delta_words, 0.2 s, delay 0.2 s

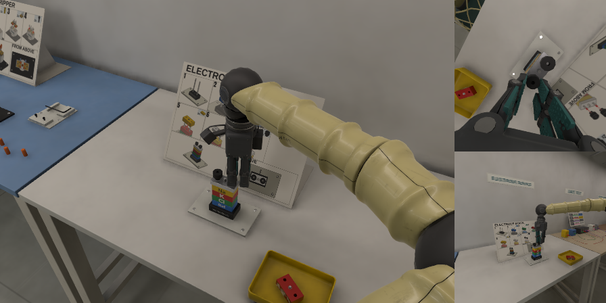R 31 598 629, 0 100 0, 13 0 99, 24. Base. Camera 744, 0 64 77, 100 -1 0

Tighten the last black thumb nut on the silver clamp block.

R left 7 near 9 cw 48 close 23 B500500500
